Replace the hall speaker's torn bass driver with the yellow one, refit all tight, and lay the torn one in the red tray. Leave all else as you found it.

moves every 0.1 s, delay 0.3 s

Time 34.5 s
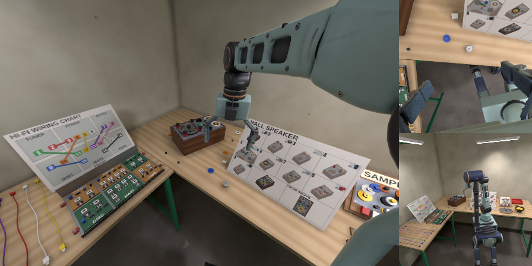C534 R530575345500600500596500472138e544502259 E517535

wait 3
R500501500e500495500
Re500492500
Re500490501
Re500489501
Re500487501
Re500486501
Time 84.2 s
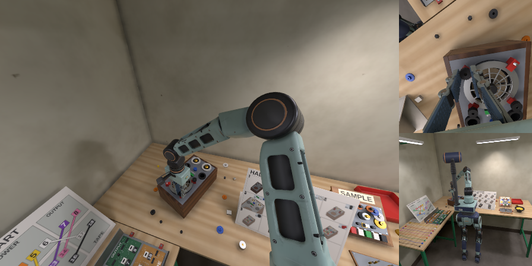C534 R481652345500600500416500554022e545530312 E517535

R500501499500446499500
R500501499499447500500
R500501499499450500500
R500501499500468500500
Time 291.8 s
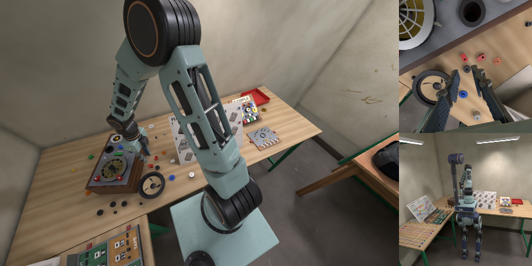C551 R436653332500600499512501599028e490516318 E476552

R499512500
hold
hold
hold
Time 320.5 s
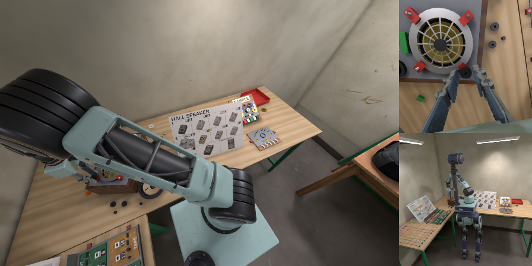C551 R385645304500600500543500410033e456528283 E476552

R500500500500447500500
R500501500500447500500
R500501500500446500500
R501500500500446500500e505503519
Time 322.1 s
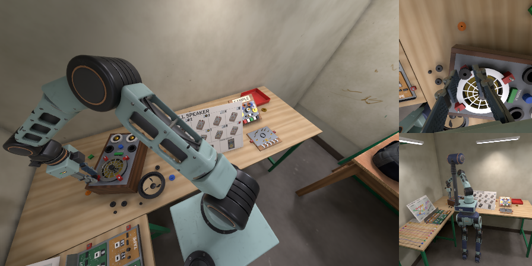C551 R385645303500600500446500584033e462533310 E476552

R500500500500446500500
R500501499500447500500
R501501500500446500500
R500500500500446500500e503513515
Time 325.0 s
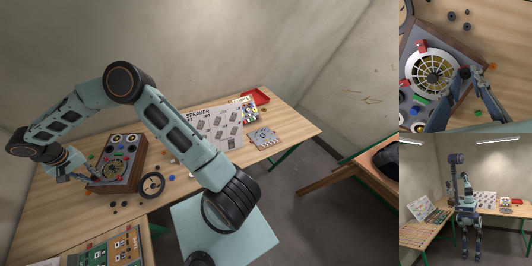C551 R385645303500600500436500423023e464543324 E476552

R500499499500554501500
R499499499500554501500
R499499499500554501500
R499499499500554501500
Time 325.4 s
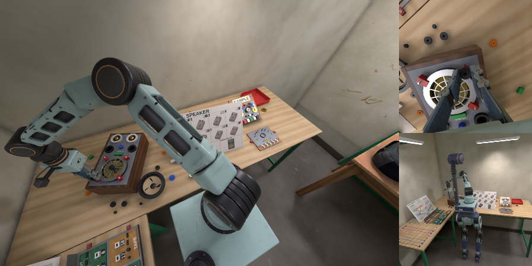C551 R385645303500600500400500503023e463539319 E476552

R499499499500554501500
R499499500500554501500
R498499500500554501500
R498499500501554501500e498493487
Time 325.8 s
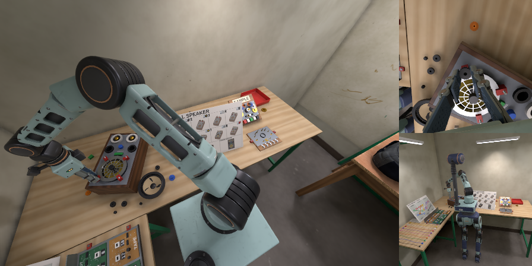C551 R385645303501600500434501575023e462535313 E476552

R498498500501553501500
R498498500500554501500
R498498500501555501500
R498498501501554500500
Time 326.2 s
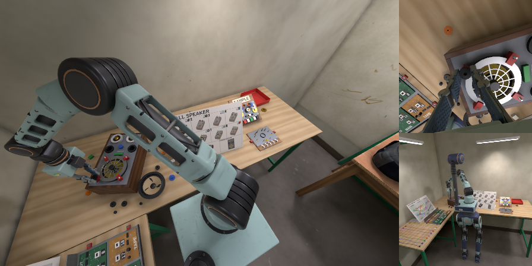C551 R385646303500600499509500600023e461532307 E476552

R498498501500554500500
R499498501501554500500
R499498501501554501500
R499498501501553500500
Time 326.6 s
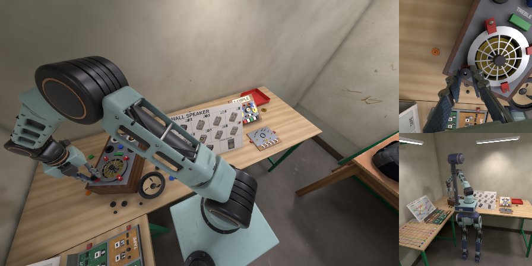C551 R385646303500600499572500569023e460530300 E476552

R499498501501553500500
R499498501501554500500
R500498501500554500500
R500498501500553500500
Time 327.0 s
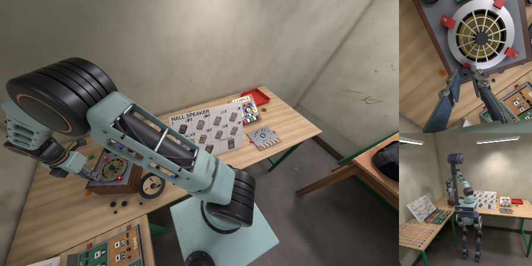C551 R385646303500600499599500485023e458528293 E476552

R500498501500553500500
R500498501500554500500
R500498501500553500500
R500498500500541500500e498501491
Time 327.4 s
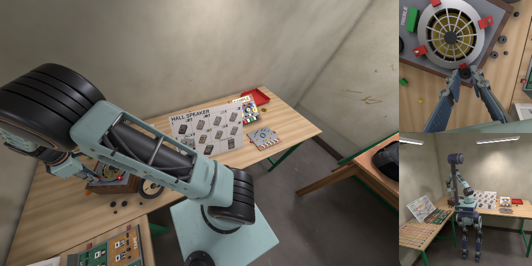C551 R385646303500600499557500418023e457528286 E476552

R500498500500520500500
hold
hold
R500498500500500500510
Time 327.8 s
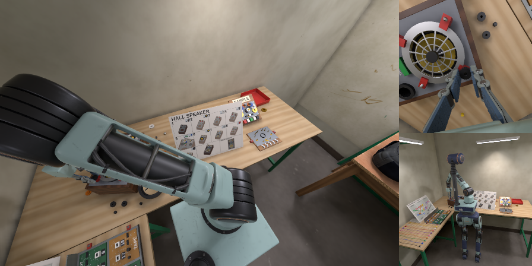C551 R385646304500600500497500400023e455528280 E476552

hold
R501499500
hold
R501501500500496499500
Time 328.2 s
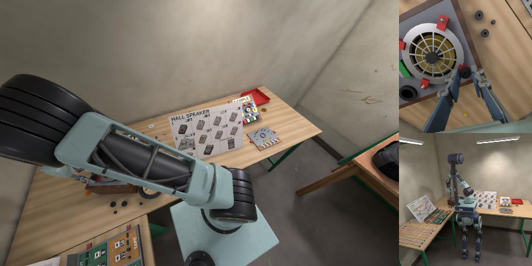C551 R385645304499600500492500400030e455528279 E476552

R501501500500477499500
R500500500500457500500
R500500501500448500500
R500500500500446500500
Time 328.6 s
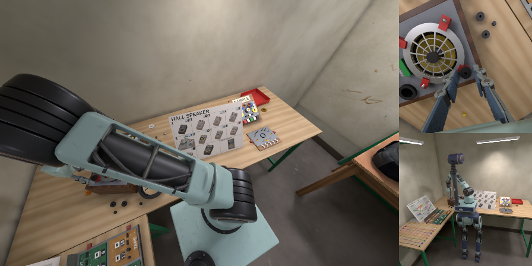C551 R385645304500600500498500400033e455528280 E476552

R500500499500446500500
R500500500500446500500
R500500500500446500500
R500500500500446500500
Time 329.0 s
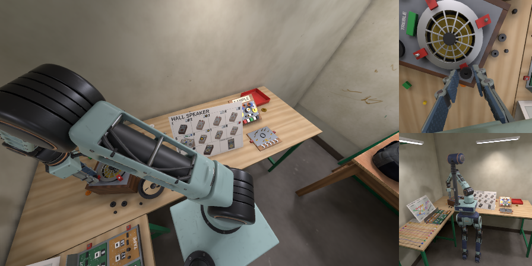C551 R385645304500600500569500428033e457528286 E476552

R500500500500447500500
R500500500500446499500
R500500500500446499500
R500501500500446500500e504504519
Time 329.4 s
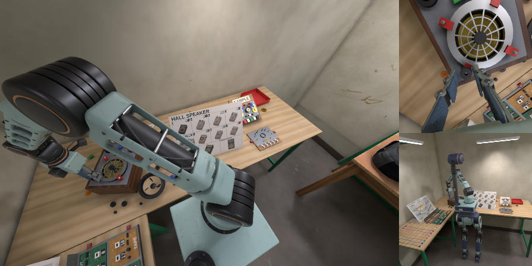C551 R385645303500600500599500490033e458528292 E476552

R500501500500446500500
R500500500500446500500
R500500500500446500500
R501500500500446500500
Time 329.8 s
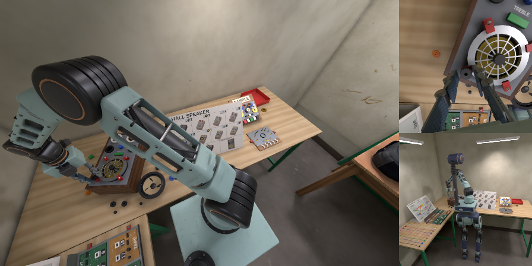C551 R385645303500600500569500573033e460529299 E476552

R500500500500446500500
R500500500500447500500
R500501500500447500500
R500501500500446500500
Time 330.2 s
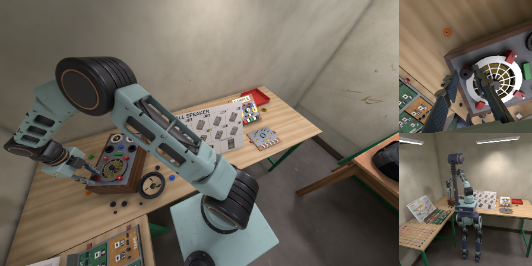C551 R385645303500600500494500600033e461531306 E476552

R500500500500446500500e503511517
R500500500500446499500
R500500501501447500500
R500500500500447500500
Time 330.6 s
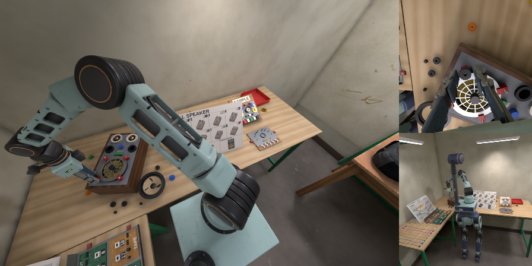C551 R385645303500600500423500564033e462534312 E476552

R500500500500446500500
R500501500500446500500
R500501499500446500500
R500500499500446500500e502513514
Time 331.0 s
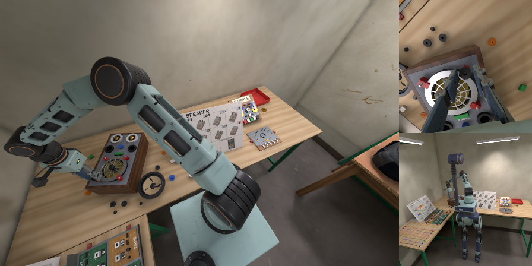C551 R385645303500600500401500489033e463539319 E476552

R500500500500446500500
R500501501500446500500
R500501500500446500500
R500500500500450500500
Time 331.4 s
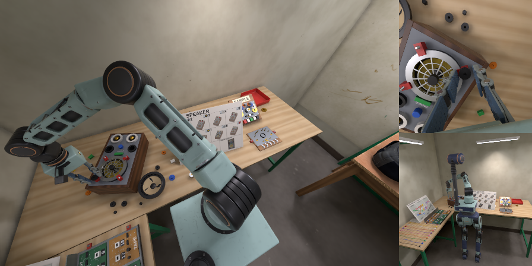C551 R384645303500600500440500420033e464544324 E476552

R500500500500468500500
R500500499
hold
hold
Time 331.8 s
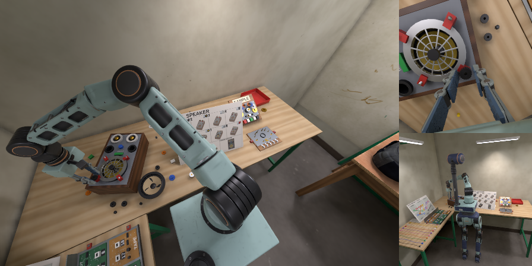C551 R385645303500600500511500401033e465548328 E476552

R500500501500500500480
hold
R500500500
hold
hold
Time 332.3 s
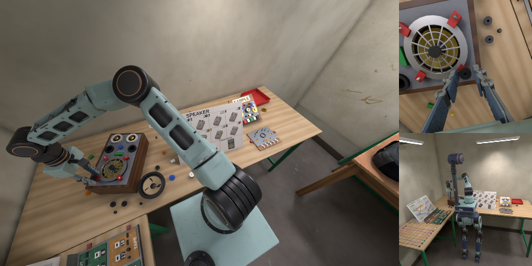C551 R385645303500600500515500401033e465549329 E476552

hold
R500500500500504500500
R500500500500523500500e499499498
R500500500500542500500
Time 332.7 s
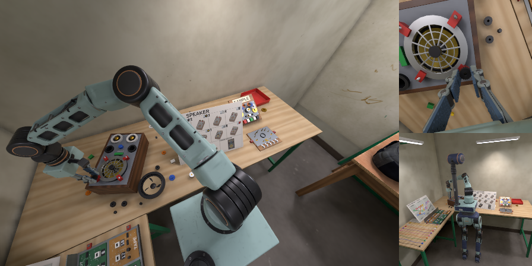C551 R385645303500600500515500401023e465549329 E476552

R500500500500552500500
R500500500500553500500
R500500500500554500500
R500500500500554500500
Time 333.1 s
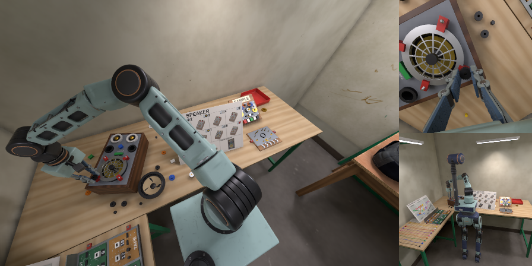C551 R385645303500600500491500400023e465547327 E476552

R500500500500554500500e498490490
R499500500500554500500
R499499500500553500500
R499499500500554501500
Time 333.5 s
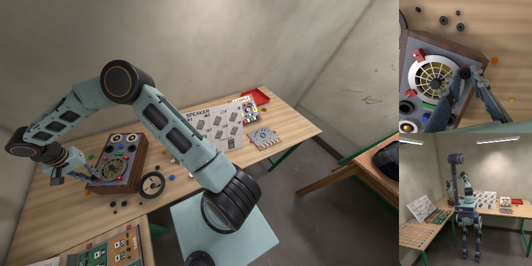C551 R385645303500600500416500446023e464542322 E476552

R499499500500554501500
R499499500500554500500
R499499500500554500500
R499499500501553500500e498493487
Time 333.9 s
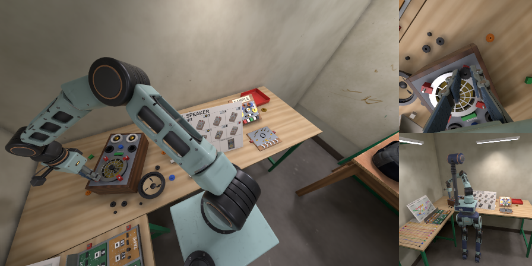C551 R385645303500600500403500524023e463538317 E476552

R499499500500554500500
R499499500500554500500
R499499500500554500500
R499499500500554501500
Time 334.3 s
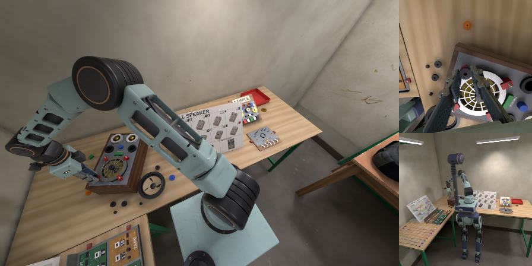C551 R385645303500600500450500587023e462534311 E476552

R499499500501554500500
R498499500500554500500
R499499500500554500500
R499499500501554500500
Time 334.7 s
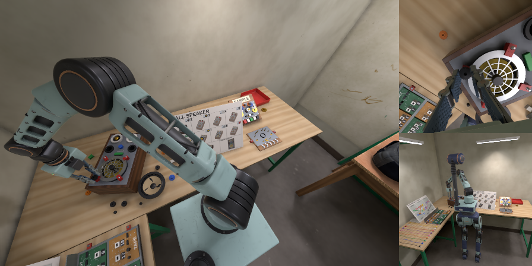C551 R385646303500600500529500596023e461531305 E476552

R499499500501554500500
R499499501501554500500
R499498501500554500500
R499498501500554500500
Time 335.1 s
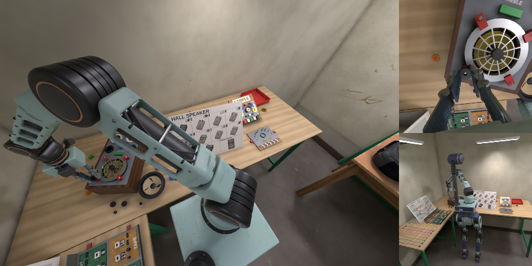C551 R385646303500600499585500553023e459529297 E476552

R499498500501554500500e497498486
R499498500501554500500
R499498500500554500500
R499498500500555501500
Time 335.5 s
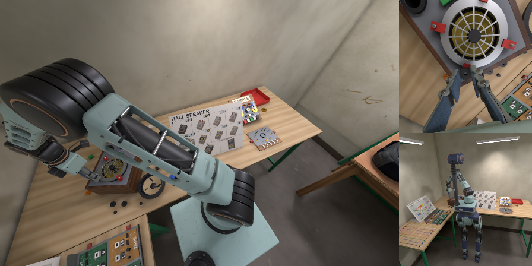C551 R385646303500600499597500475023e458528290 E476552

R499498500500553501500
R499498500500550500500
R499498500500531500500
R499498500500512500500
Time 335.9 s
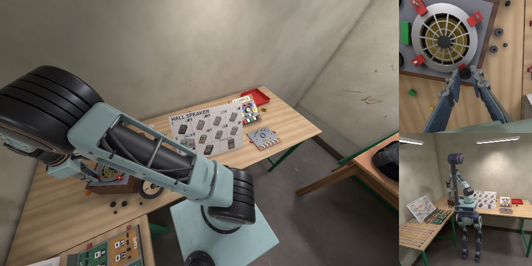C551 R385646303500600500548500413023e456528284 E476552

hold
hold
R499498500500499501510
hold
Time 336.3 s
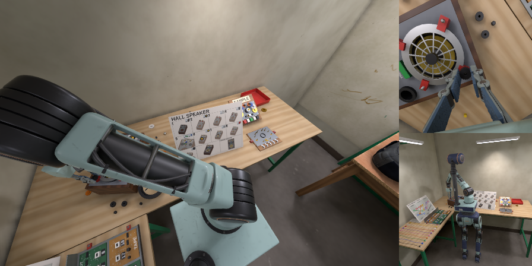C551 R385646304500600500491500400023e455529280 E476552

R501499500500499500500
hold
R501501500500496499500
R500500500500477500500
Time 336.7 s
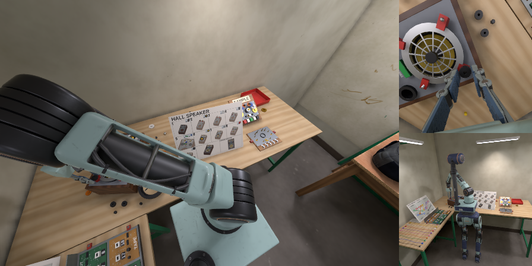C551 R384645304499600500491500400033e455529280 E476552

R500500500500457500500
R501500500500448500500
R500500500500446500500
R500500500500446500500
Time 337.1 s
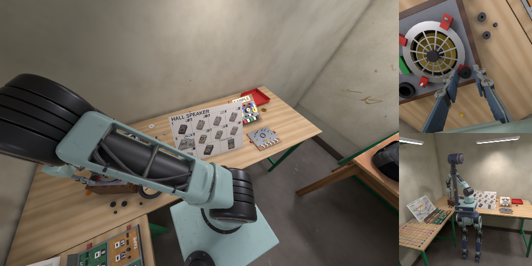C551 R385646304500600500506500400033e455528281 E476552

R500500500500446500500
R500500500500447500500
R500500500500447500500
R500500500500446500500
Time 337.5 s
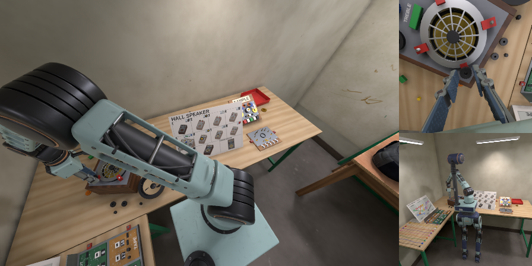C551 R385646304500600500576500435033e457528287 E476552

R500501500501447500500e504503518
R500501500501447500500
R500500500500447499500
R500500500500446499500
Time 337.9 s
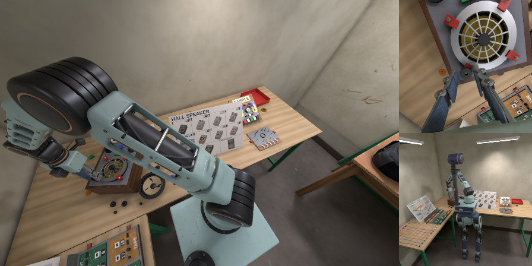C551 R385645303500600500600500500033e458528294 E476552

R500500500500445500500
R501500500500447500500
R501500500500447500500
R500501500500447499500
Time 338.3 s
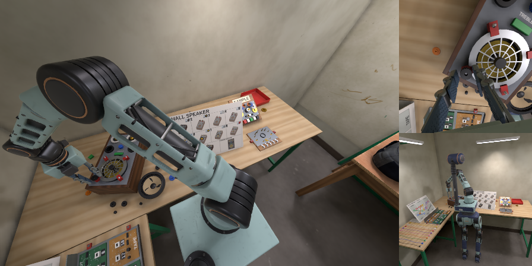C551 R385645303500600500568500573033e460530301 E476552

R499501500500446499500
R500500500500446500500
R500500500500446500500e504509518
R500500500500447500500
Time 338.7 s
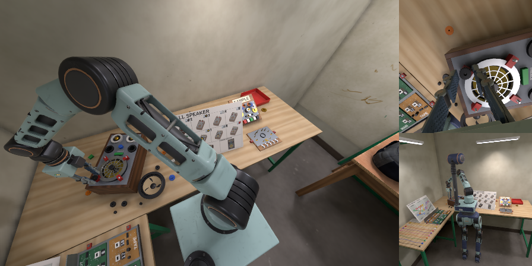C551 R385645303500600500484500599033e461532308 E476552

R500501500500447500500
R500500500500446500500
R500500500500446500500
R500500500500446500500
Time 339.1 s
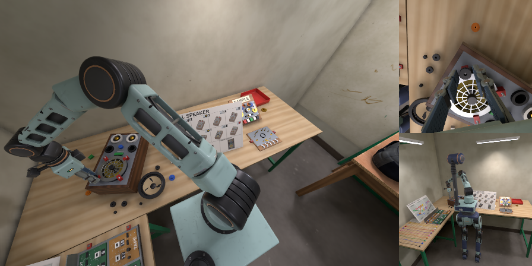C551 R384645303500600500417500556033e462536315 E476552

R500501500500447500500
R500501500500446500500
R500501500500446500500e502514513
R500500500500446500500
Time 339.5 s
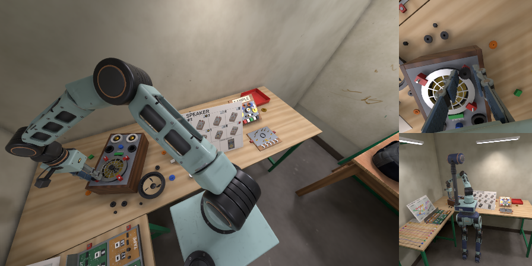C551 R385645303500600500402500479033e464540320 E476552

R500500500500446500500
R500500500500447500500
R500500500500451500500
R500500500500469500500
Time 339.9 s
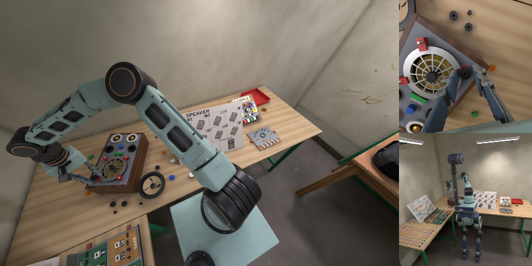C551 R385645303500600500440500420033e464545326 E476552

R500500500500488500500
hold
hold
R500500500500501500480
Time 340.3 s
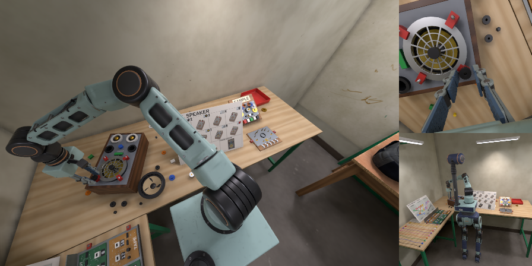C551 R384645303500600500513500401033e465549329 E476552

hold
hold
hold
hold
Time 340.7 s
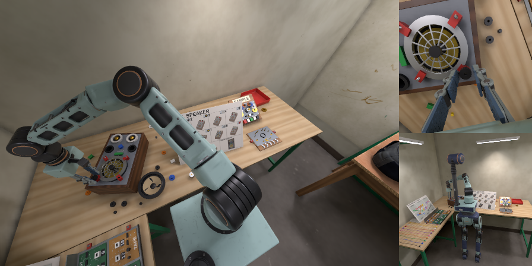C551 R385645303500600500515500401032e465549329 E476552

hold
R500500500500504500500e500502502
R500500500500522500500e499498498
R500500500500542500500
